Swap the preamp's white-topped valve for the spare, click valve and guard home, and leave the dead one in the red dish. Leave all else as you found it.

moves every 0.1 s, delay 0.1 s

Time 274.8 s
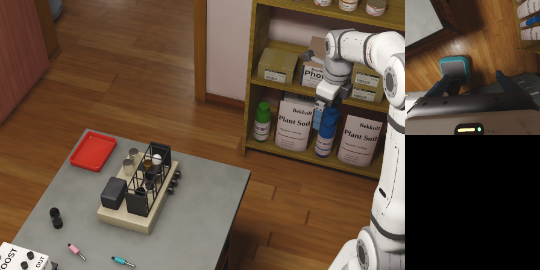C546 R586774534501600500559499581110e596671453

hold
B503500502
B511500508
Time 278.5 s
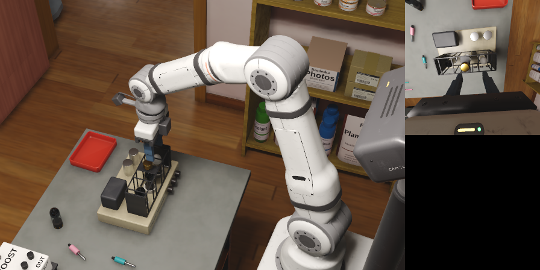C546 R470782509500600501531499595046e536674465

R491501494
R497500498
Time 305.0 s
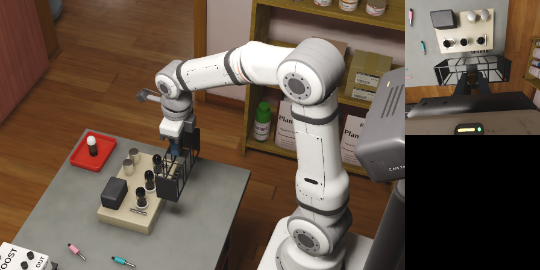C546 R485773506500600500532500595024e549669457

R463485501
R469496501
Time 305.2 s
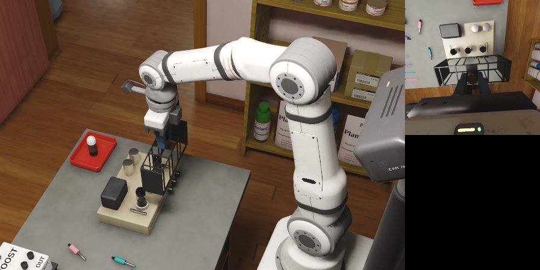C546 R476767506501600500532500595024e545670458

R481508501
R491513500
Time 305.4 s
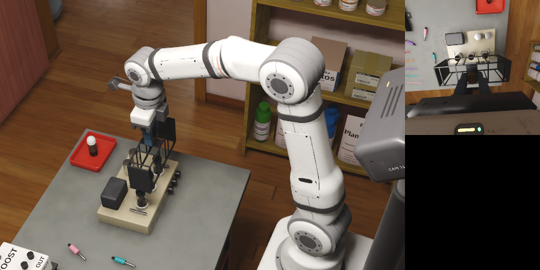C546 R469766507501600500532500595024e541671460

R498509500
R500503500
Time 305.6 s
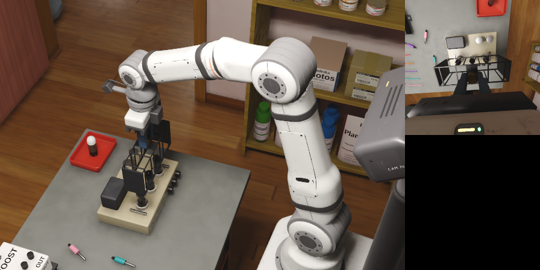C546 R467769507500600500532500595024e538672461

hold
hold
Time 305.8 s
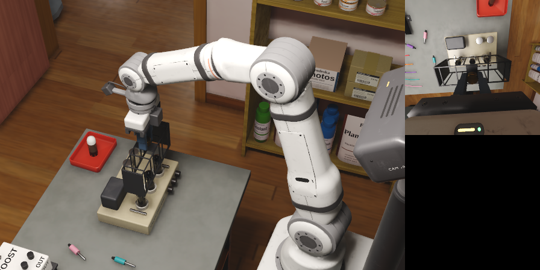C546 R467770507500600500532500595024e538672461

R500507500
R500516500
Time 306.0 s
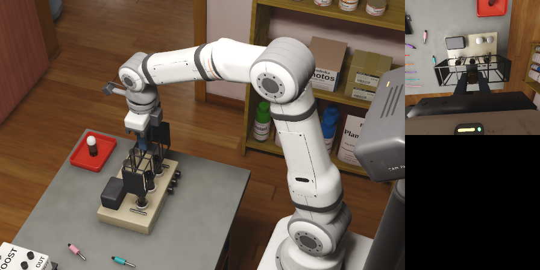C546 R467770507500600500532500595024e538672461

R500524500
R500527500
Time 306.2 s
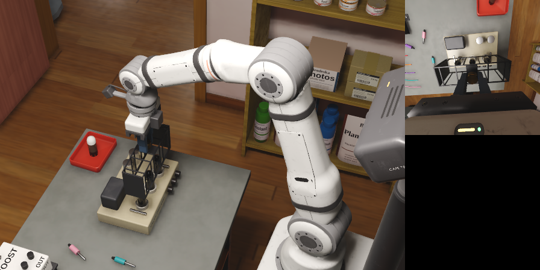C546 R467774507500600500532500595024e537673462

R500529500
R500528500
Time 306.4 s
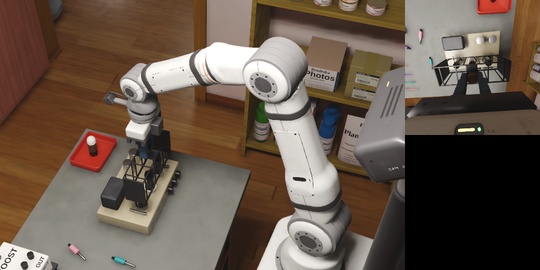C546 R467780507500600500532500595024e534674464

R501523500
R500516500
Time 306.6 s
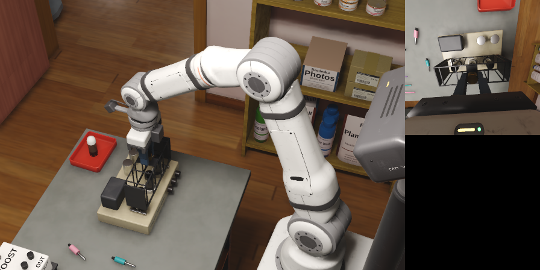C546 R467786507500600500532500595024e532675465

R500512500
R500511500
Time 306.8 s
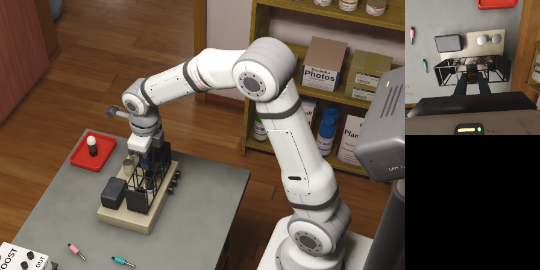C546 R467790507500600500532500595024e530676467

R500510500
R501510500500500500500
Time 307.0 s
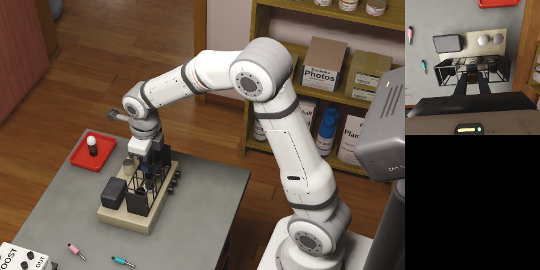C546 R467792507500600500531500595024e529677467

R501511501
hold
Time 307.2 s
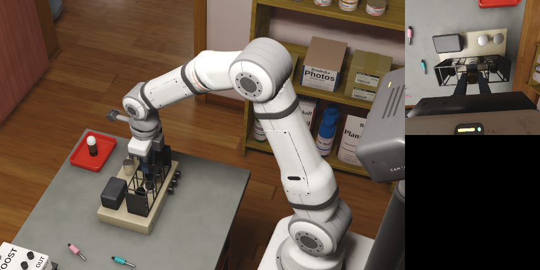C546 R467792507500600500531500595024e528677467

hold
R501507501
R501503501
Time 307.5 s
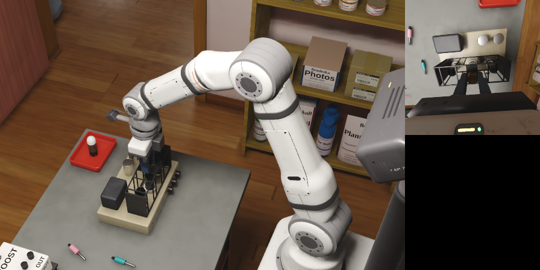C546 R467792507500600500531500595024e528677467

R501500501
R501499501
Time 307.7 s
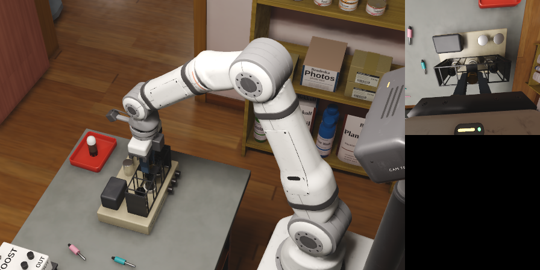C546 R467792507500600500531500595024e529677467

R501498501
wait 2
R501499501500500500516
hold
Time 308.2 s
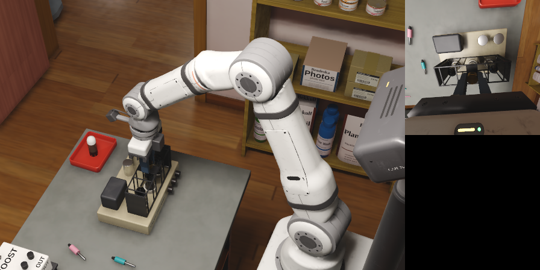C546 R467792507500600500531500595024e529677467

hold
hold
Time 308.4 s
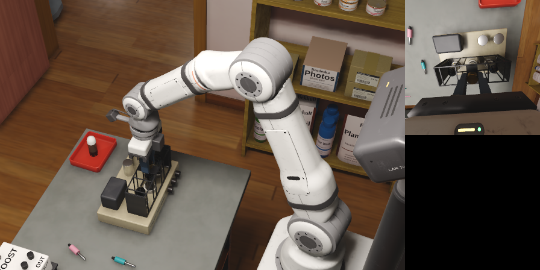C546 R467792507500600500531500595029e529677467

R500499500
hold
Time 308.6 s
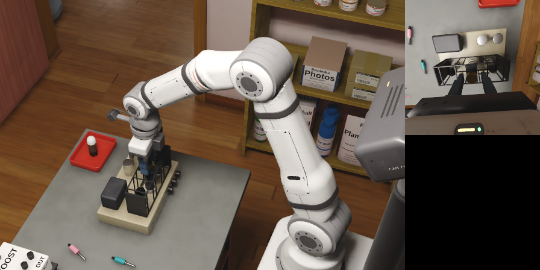C546 R467792507500600500531500595040e529677467

R500495500500500500540
R500486500500500500540
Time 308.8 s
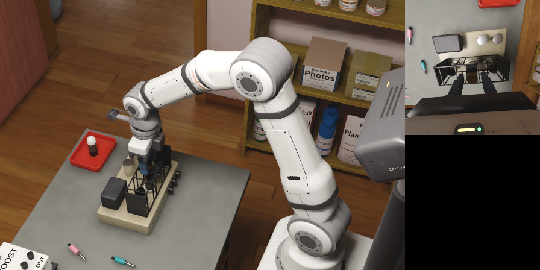C546 R467792507500600500532500595044e529677467

R502474499500500500540
R505462497500500500540
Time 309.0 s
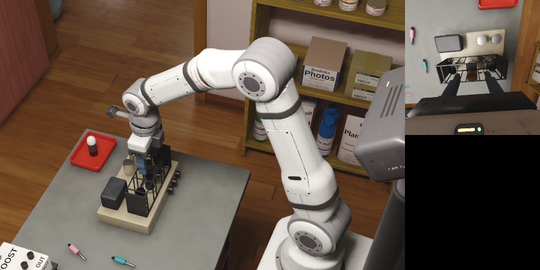C546 R467788507500600500532500595062e530676466

R512460492499500500540
R523465486499500500534
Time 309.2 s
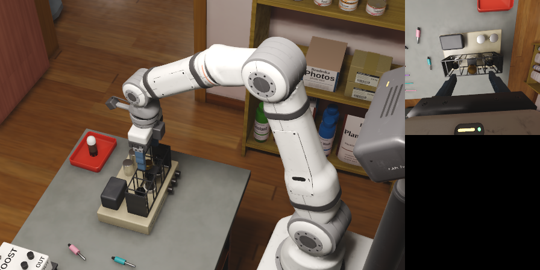C546 R468779506500600500532500595080e534674464

R526474484
R522483487
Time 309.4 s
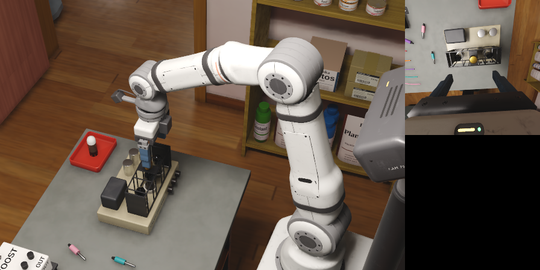C546 R474772503500600499532501595098e541671460

R513492492
R506497497
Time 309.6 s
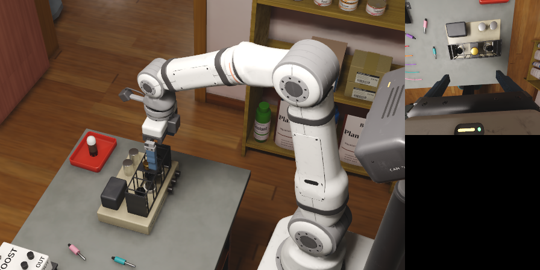C546 R478769500499600500532501595110e547669456

hold
hold
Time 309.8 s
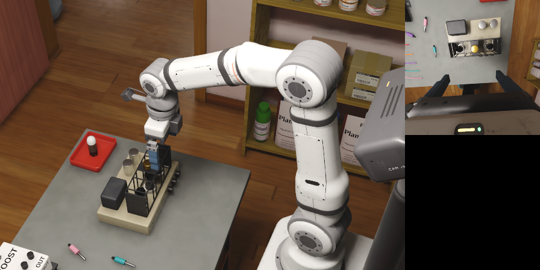C546 R479769500500600499532501595110e549669455

hold
hold
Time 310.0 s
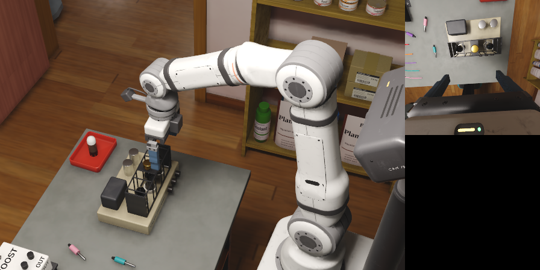C546 R479769500500600499532501595110e549669455

hold
hold
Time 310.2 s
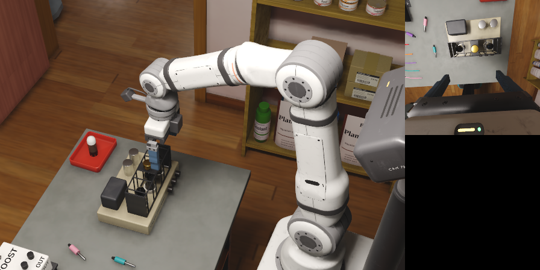C546 R479769500500600499532501595110e549669455

hold
hold
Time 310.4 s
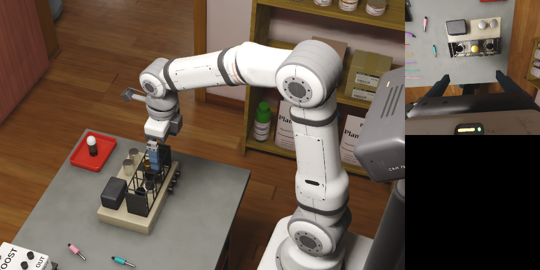C546 R479769500500600499532501595110e549669455

hold
hold
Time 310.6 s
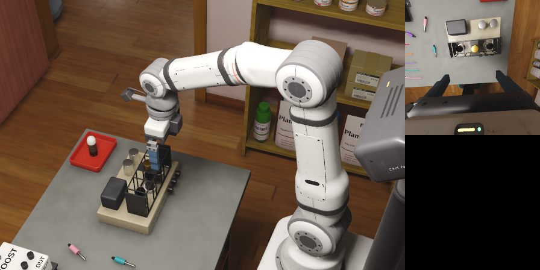C546 R479769500500600499532501595110e549669455

done
